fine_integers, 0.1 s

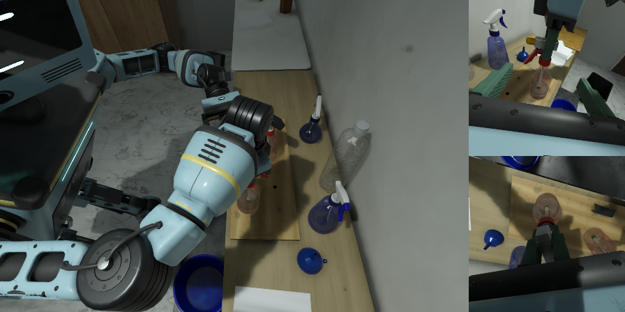R 574 -9 189, 0 1 -100, -46 89 1, 16. L 530 107 213, 34 -91 -26, -94 -35 0, 104. Base. Camera 572 -330 720, -6 58 -81, 100 3 -5
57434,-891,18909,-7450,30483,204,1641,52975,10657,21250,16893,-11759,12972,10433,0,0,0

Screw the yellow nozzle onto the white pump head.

57432,-1060,18603,-7427,30454,171,49,53021,10653,21221,16891,-11758,12974,10433,1,8,-1
